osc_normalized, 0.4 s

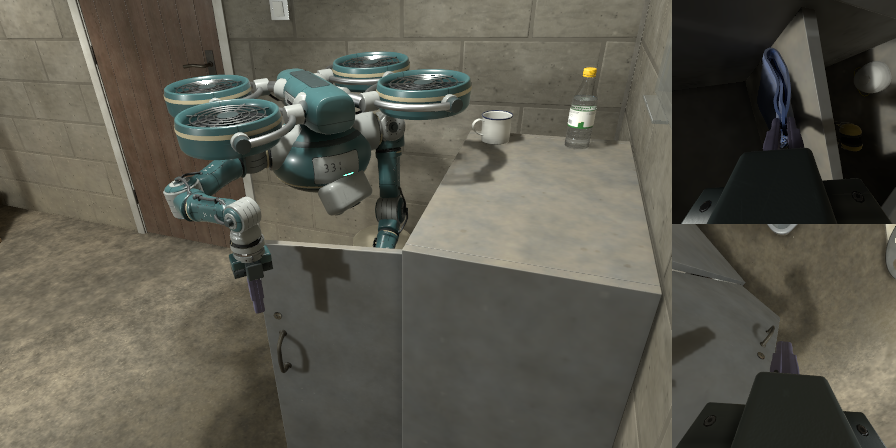R 374 -290 767, 0 0 -100, 0 -100 0, 0. L 417 153 529, 74 44 -51, -44 -26 -86, 8. Camera 1237 -397 1435, -82 29 -49, 36 93 -7

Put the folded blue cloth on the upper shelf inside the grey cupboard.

[0.000, 0.000, 0.000, 0.000, 0.000, 0.000, 1.00, -0.022, -0.005, -0.107, 0.000, 0.000, 0.000, 0.89]
